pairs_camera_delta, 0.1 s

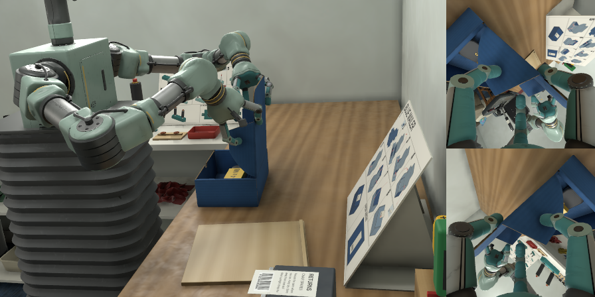R 54 -59 1365, 47 44 76, -88 32 36, 64, tips 0 -39 147, 34 23 146, -34 19 147. L 93 -124 1555, 23 86 -46, 90 -36 -23, 64, tips 0 39 147, 34 -23 147, -34 -19 147. Base. Camera 583, -9 -95 -30

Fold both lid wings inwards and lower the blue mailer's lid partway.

R: position x=-16 y=+1 z=+6 rotation rx=-2.8 ry=-6.8 rz=-8.2 grip=-3 thumb thumb_x=+0 thumb_y=+0 thumb_z=+0 index index_x=-5 index_y=-2 index_z=+0 middle middle_x=-1 middle_y=-1 middle_z=+0 | L: position x=-18 y=+3 z=+2 rotation rx=+0.5 ry=+10.4 rz=-2.7 grip=-4 thumb thumb_x=+0 thumb_y=+0 thumb_z=+0 index index_x=-4 index_y=+3 index_z=-1 middle middle_x=+0 middle_y=+0 middle_z=+0 | base forward=+0 left=+0 turn_left=+0.0
